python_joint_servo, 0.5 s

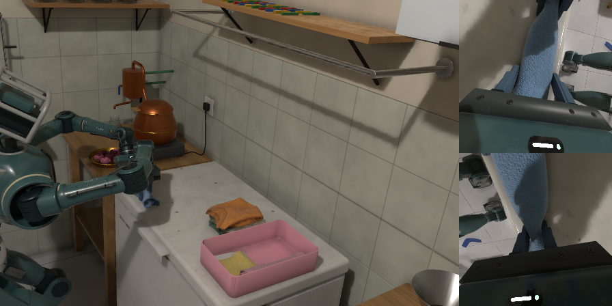R joints 107 24 -102 90 -75 85 -27, 480 -73 18, 0 1 -100, 100 2 0, 23. L joints 95 37 -92 95 -68 66 -36, 482 53 19, -1 -50 -86, -100 0 1, 65. Torso joints 241. Base. Camera -165 -1620 927, 51 77 -39, 85 -53 8
right.servo_j([1.859, 0.412, -1.772, 1.567, -1.306, 1.485, -0.476])
right.gripper.move(0.023)
left.servo_j([1.666, 0.654, -1.598, 1.664, -1.188, 1.157, -0.623])
left.gripper.move(0.065)
torso.move(0.241)
base.move(0.000, 0.000, 0.000)

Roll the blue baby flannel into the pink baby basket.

right.gripper.move(0.021)
left.gripper.move(0.056)
